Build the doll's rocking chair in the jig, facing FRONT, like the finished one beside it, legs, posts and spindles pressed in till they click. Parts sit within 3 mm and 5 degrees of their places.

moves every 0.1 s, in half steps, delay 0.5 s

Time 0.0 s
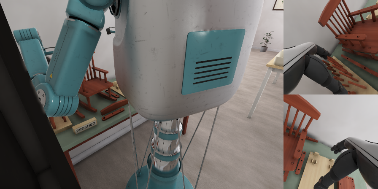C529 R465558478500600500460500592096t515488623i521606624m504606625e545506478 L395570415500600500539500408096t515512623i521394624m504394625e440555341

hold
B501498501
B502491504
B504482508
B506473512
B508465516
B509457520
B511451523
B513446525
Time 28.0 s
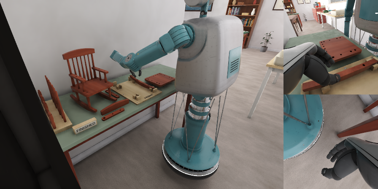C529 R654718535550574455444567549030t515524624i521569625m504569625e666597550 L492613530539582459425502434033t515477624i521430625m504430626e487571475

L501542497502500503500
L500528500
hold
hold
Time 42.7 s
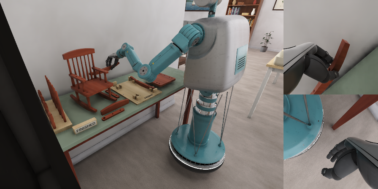C529 R671718548550574455444567549030t515524624i521569625m504569625e683597563 L441596536460592493575527439013t515468624i523442625m504440626e509583464

L516516495498462497500e508498538
L510522489498462497500e510500534
L506524487498462497500e512500530
L503524486499462498500e514500529
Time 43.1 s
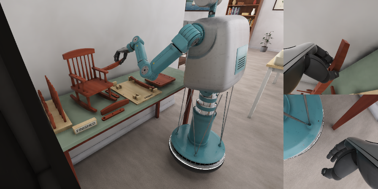C529 R671718548550574455444567549030t515524624i521569625m504569625e683597563 L457589540464592484586526457013t515468624i523442625m504440626e512585476

L502526482499462498500e523506532
L500530478501462497500e527510530
L500534471501462497500
L497538462499462498500
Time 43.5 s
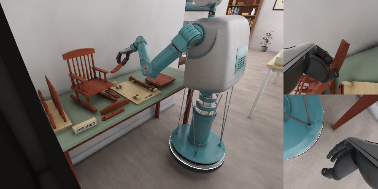C529 R671718548550574455444567549030t515524624i521569625m504569625e683597563 L461592539472592474595524482013t515469624i523442625m504440626e515585484

L490546444499464498500
L485552429501466497500
L487550420501464497500
L495544422501464497500e514516481
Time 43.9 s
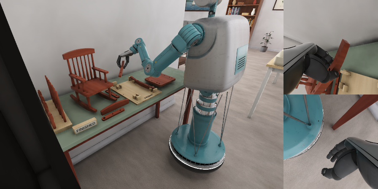C529 R671718548550574455444567549030t515524624i521569625m504569625e683597563 L462597535482593468597522509013t515468624i523442625m504440626e519586490

L503536431499464498500t504473490e525518498
L507528441499464498500e529514512
L507520452501468497500e524510518
L508514464502474499500e518504517
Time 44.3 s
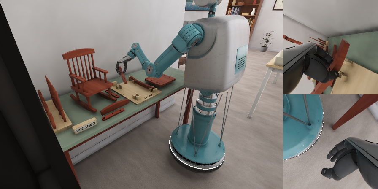C529 R671718548550574455444567549030t515524624i521569625m504569625e683597563 L460607523493593465592520535013t515469624i523442625m504440626e521589489

L507508481500484500500e511502510
L503502493
hold
hold
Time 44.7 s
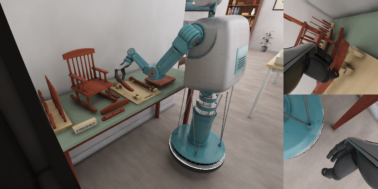C529 R671718548550574455444567549030t515524624i521569625m504569625e683597563 L461615508504594465579518558013t516469624i523442625m504440626e525592487

hold
hold
L498498501
hold
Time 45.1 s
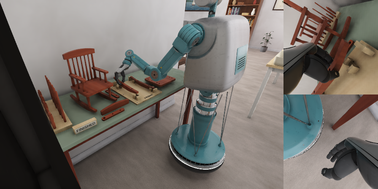C529 R671718548550574455444567549030t515524624i521569625m504569625e683597563 L462617503509594467571517568013t516469624i523442625m504440626e528593489

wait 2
L499514498497498492500
L499526498496498486500
L498530501
L500528500500500496500
L502524499
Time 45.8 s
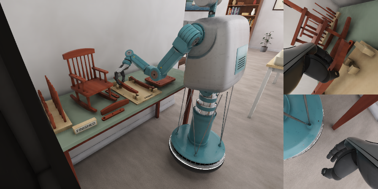C529 R671718548550574455444567549030t515524624i521569625m504569625e683597563 L462617504509594466571517568013t516469624i523442625m504440626e528593489

L500518500
L500512500
L502508499
L503510498500500500500
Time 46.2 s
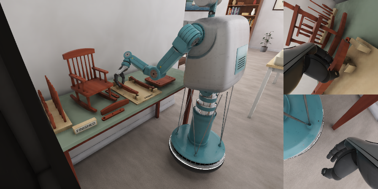C529 R671718548550574455444567549030t515524624i521569625m504569625e683597563 L462621503515592465572514568013t516469624i523442625m504440626e527591490

Lt502473490i497517493
L504510495
L506510494
L506508494
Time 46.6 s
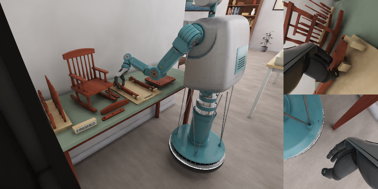C529 R671718548550574455444567549030t515524624i521569625m504569625e683597563 L462625503516592465572514568012t516468624i523442625m504440626e527592491

L504500495
L502502496
L500502500
hold
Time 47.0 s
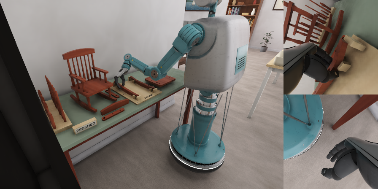C529 R671718548550574455444567549030t515524624i521569625m504569625e683597563 L462625503515592465572514568012t515468624i521442625m504440625e528592490

L500500500
hold
hold
Lt501486496i499509497m500505498
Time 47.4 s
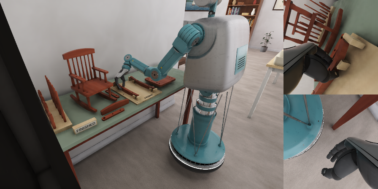C529 R671718548550574455444567549030t515524624i521569625m504569625e683597563 L462626503515592465572514568012t515468624i521442625m504440625e528593490

Lt500499500i500501500m500501500
Lt500501500i500499500m500499500
Lt500501500i500498500m500498500
Lt500501500i500498500m500498500
Lt500502500i500497500m500497500
Lt500508500i500492500m500492500
Li500492500
Lt500504500
Li500497500
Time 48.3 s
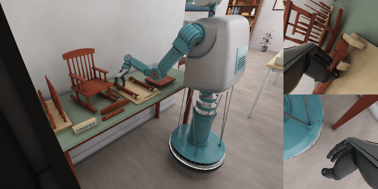C529 R671718548550574455444567549030t515524624i521569625m504569625e683597563 L462626503516592465572514568017t515471625i521439626m504438626e528592490

hold
hold
hold
hold
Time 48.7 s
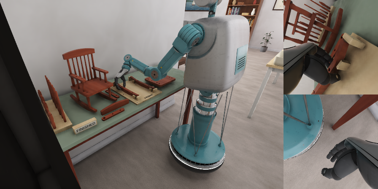C529 R671718548550574455444567549030t515524624i521569625m504569625e683597563 L462626503516592465572514568031t515478625i521432626m504431626e528592490

L500488500
L500466500
L500450500e495494508
L498448501e503494519
L500462500e506494520
L500482500e503498512
hold
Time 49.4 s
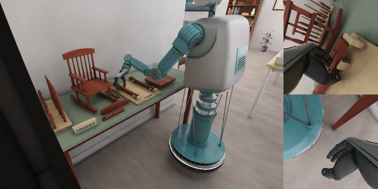C529 R671718548550574455444567549030t515524624i521569625m504569625e683597563 L462625503516592465572514568033t515477625i521430626m504430626e528592490

hold
hold
hold
Lt500503500i500495501m500498500
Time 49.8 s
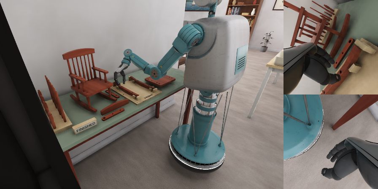C529 R671718548550574455444567549030t515524624i521569625m504569625e683597563 L462615503516592465572514568033t515477625i521430626m504430626e528591493

Lt500514501i501483502m501489501
Lt500526500i502474500m502476501
Lt500530498i502474498m502470499
Lt500522497m502475498
Li501490498
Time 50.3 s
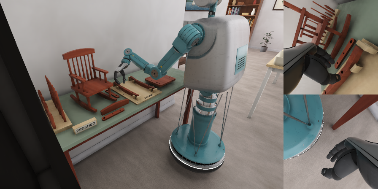C529 R671718548550574455444567549030t515524624i521569625m504569625e683597563 L462615503516592465572514568033t515477625i521430626m504430626e528591493

hold
hold
L486476504504510502500t500498501i500505501m500503500
L471452507507522503500t500492501i500511501m500509500
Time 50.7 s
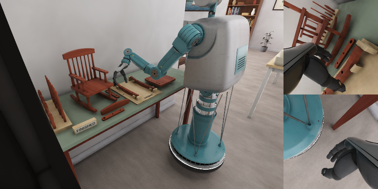C529 R671718548550574455444567549030t515524624i521569625m504569625e683597563 L462615503516592465572514568088t515505625i523401626m506403626e528591493

L459432507509530503500t500489501i500512500m500512500
L453424509511534502500t500487501i500511500m500512500
L449418509513536501500i500511500m500512500
L447418510513536501500i500512500m500512500
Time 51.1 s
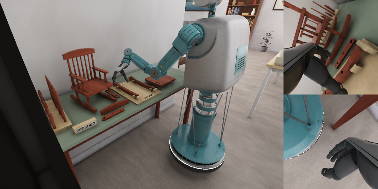C529 R671718548550574455444567549030t515524624i521569625m504569625e683597563 L462615503516592465572514568096t515512623i524395624m506394625e528591493

L447418510514538503500t500497498i500511500m500512500
L449418509513538501500t500493499i500512500m500512500
L449418509513536499500t500490500i500512500m500512500
L447418510513536499500t500489500i500505500m500511500
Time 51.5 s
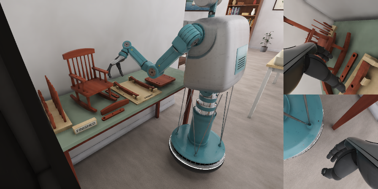C529 R671718548550574455444567549030t515524624i521569625m504569625e683597563 L453600505506595469585511551075t515499626i523410625m506407625e523589492

L447418510513536499500t500489500i500505500m500505500
L446416509513536499500t500489500m500504500
L446416509513538499500t500501500i500501500m500501500
L447418510514538496500t501495499i500505499m500505499
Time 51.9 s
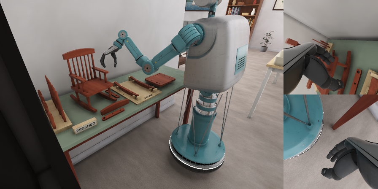C529 R671718548550574455444567549030t515524624i521569625m504569625e683597563 L441583508499597477596508527053t515492624i523425626m506423625e515582492

L445418511513536494500t500498500i500501500m500501500
L446418509513536494500t500495500
L451426508511532495500t500498500i501500500m500500501
L459438507509526496500t501488498i500505499m500505499
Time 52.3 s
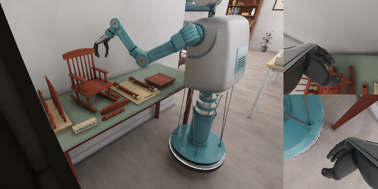C529 R671718548550574455444567549030t515524624i521569625m504569625e683597563 L430565510496599487600504501033t515479625i523431626m506431625e505569493

L476464506505516497500t500498500i500499500m500499500
Lm500498500
L498500501
Li500499500
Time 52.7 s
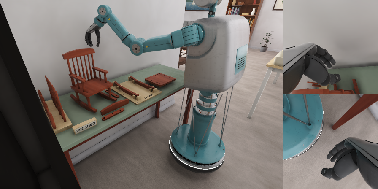C529 R671718548550574455444567549030t515524624i521569625m504569625e683597563 L419548513498600497597501475029t515477624i523433625m506433625e495549493

hold
hold
hold
L501502502
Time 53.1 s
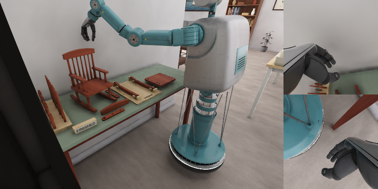C529 R671718548550574455444567549030t515524624i521569625m504569625e683597563 L414541514501600500594499465026t515473624i524433625m506433625e492535491

hold
L500502500
hold
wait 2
B500503500
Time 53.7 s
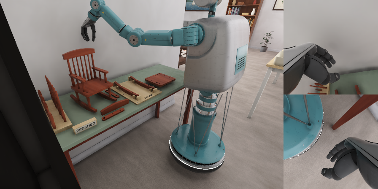C529 R671718548550574455444567549030t515524624i521569625m504569625e683597563 L414542514500600500594500466027t515474624i524432625m506432625e492536491

B500510500
B500519500
B501529500
B501539500
B501547499
B501554499
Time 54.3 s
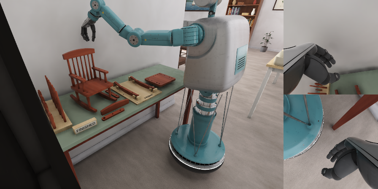C529 R671718548550574455444567549030t515524624i521569625m504569625e683597563 L414542513500600500594500466027t515474624i524432625m506432625e492536491

B501559500
B501563500
B502566499
B502566499
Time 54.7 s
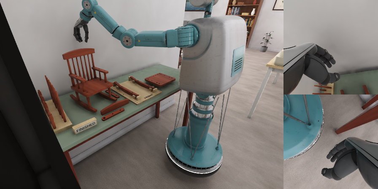C529 R660718538550574455444567549030t515524624i521569625m504569625e674597555 L403542504500600500594500466027t515474624i524432625m506432625e483536483

B501565500
B501563500
B501559499
B501554499
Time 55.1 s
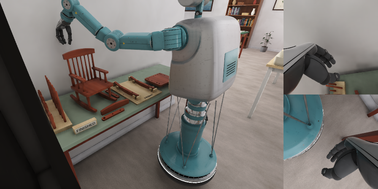C529 R640718520550574455444567549030t515524624i521569625m504569625e655597537 L383542486500600500594500466027t515474624i524432625m506432625e464536466

B501547500
B501539500
B501530500
B501521500
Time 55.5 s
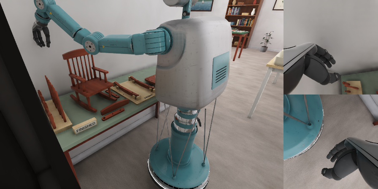C529 R619718501550574455445567549030t515524624i521569625m504569625e633597518 L362542467500600500594500465027t515474624i524432625m506432625e442536446

B500511500
hold
hold
hold
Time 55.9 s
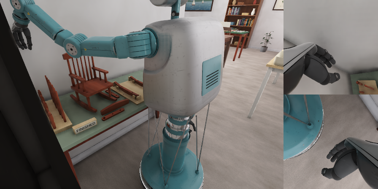C529 R604718487550574455445567549030t515524624i521569625m504569625e617597503 L347542454500600500594500465027t515474624i524432625m506432625e426536432

hold
hold
hold
hold
